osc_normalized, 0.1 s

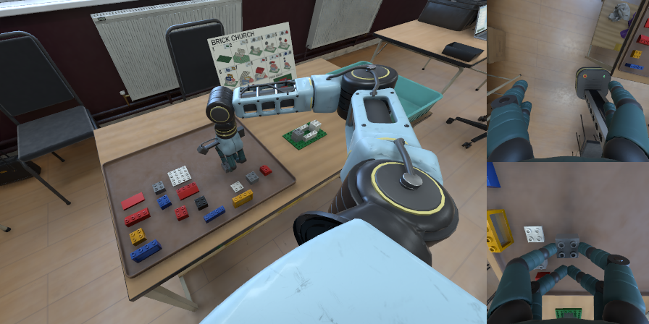R 432 -317 60, -2 -8 -100, 98 -19 0, 26, tips 18 -21 130, 19 20 131, -19 5 126, -19 -6 127. L 397 339 314, 0 0 -100, 0 -100 0, 112, tips 19 66 131, 19 -66 131, -19 -66 131, -19 66 131. Head -44 50. Camera 108 -53 556, 46 -45 -77, -70 -72 0

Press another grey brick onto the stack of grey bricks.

[-0.012, -0.066, 0.019, 0.000, 0.000, 0.000, 0.83, 0.003, 0.028, -0.022, 0.000, -0.035, -0.041, 0.000, -0.034, -0.038, 0.000, 0.036, -0.035, 0.000, 0.000, 0.000, 0.000, 0.000, 0.000, -1.00, 0.000, 0.000, 0.000, 0.000, 0.000, 0.000, 0.000, 0.000, 0.000, 0.000, 0.000, 0.000, 0.000, 0.000]
